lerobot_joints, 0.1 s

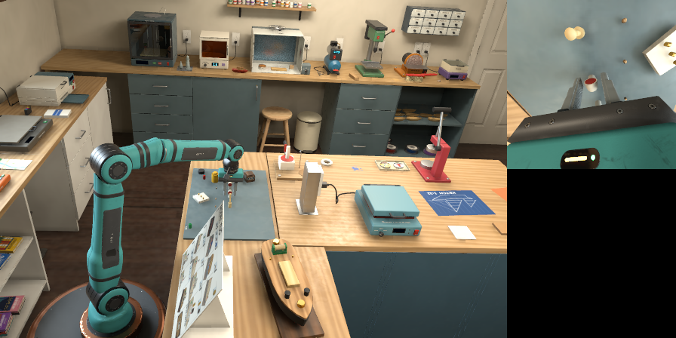R joints -38 3 102 0 74 -53, 552 381 40, 0 0 -100, -100 -2 0, 34. Base. Camera 537 -1240 1127, 6 86 -51, 100 -4 6
{"j1.pos": -37.8, "j2.pos": 3.3, "j3.pos": 102.4, "j4.pos": 0.2, "j5.pos": 74.2, "j6.pos": -53.2, "grip.pos": 31, "forward.pos": 0.0, "left.pos": 0.0, "turn_left.pos": 0.0}

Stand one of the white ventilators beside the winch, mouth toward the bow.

{"j1.pos": -37.9, "j2.pos": 3.2, "j3.pos": 102.6, "j4.pos": -0.1, "j5.pos": 73.9, "j6.pos": -53.1, "grip.pos": 15, "forward.pos": 0.0, "left.pos": 0.2, "turn_left.pos": 0.0}
